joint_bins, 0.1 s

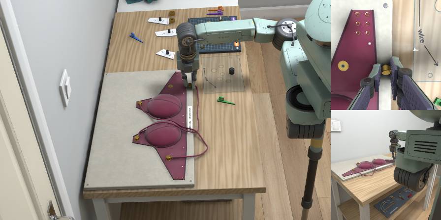R joints 104 108 -83 100 -80 95 98, 527 -425 40, -3 -15 -99, -98 19 0, 15. Torso joints 575. Base. Camera 798 1261 1366, -7 -76 -65, -98 16 -8

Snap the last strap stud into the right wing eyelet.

128 129 128 130 126 127 129 27 128 128 128 128
